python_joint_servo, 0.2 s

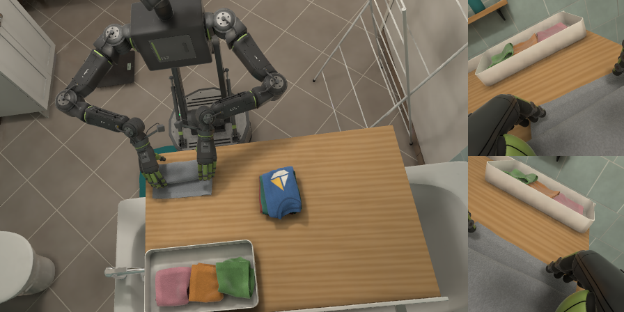R joints 79 43 -86 108 44 -61 77, 548 -99 892, 10 23 -97, 99 4 11, 96, tips 15 -13 123, 21 105 124, 4 106 126, -12 107 122, -28 102 104. L joints 69 34 -73 108 37 -75 78, 540 57 894, 11 -23 -97, -99 -3 -10, 96, tips 15 12 123, 21 -105 125, 4 -106 126, -12 -107 122, -27 -103 103. Torso joints 360. Base. Camera 1077 297 2248, -38 -7 -92, 8 99 -11
right.servo_j([1.385, 0.747, -1.501, 1.888, 0.774, -1.068, 1.343])
right.gripper.move(0.096)
right.move_thumb(0.015, -0.013, 0.123)
right.move_index(0.021, 0.105, 0.124)
right.move_middle(0.004, 0.106, 0.126)
right.move_ring(-0.012, 0.107, 0.122)
right.move_little(-0.028, 0.102, 0.104)
left.servo_j([1.207, 0.592, -1.279, 1.892, 0.648, -1.309, 1.364])
left.gripper.move(0.096)
left.move_thumb(0.015, 0.012, 0.123)
left.move_index(0.021, -0.105, 0.125)
left.move_middle(0.004, -0.106, 0.126)
left.move_ring(-0.012, -0.107, 0.122)
left.move_little(-0.027, -0.103, 0.103)
torso.move(0.360)
base.move(0.000, 0.000, 0.000)

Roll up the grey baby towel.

right.servo_j([1.357, 0.744, -1.507, 1.879, 0.742, -1.050, 1.352])
right.move_thumb(0.015, -0.012, 0.123)
right.move_index(0.021, 0.106, 0.124)
right.move_middle(0.004, 0.106, 0.125)
right.move_little(-0.028, 0.104, 0.103)
left.servo_j([1.180, 0.592, -1.288, 1.885, 0.618, -1.288, 1.369])
left.move_index(0.021, -0.106, 0.124)
left.move_middle(0.004, -0.107, 0.125)
left.move_little(-0.028, -0.105, 0.102)
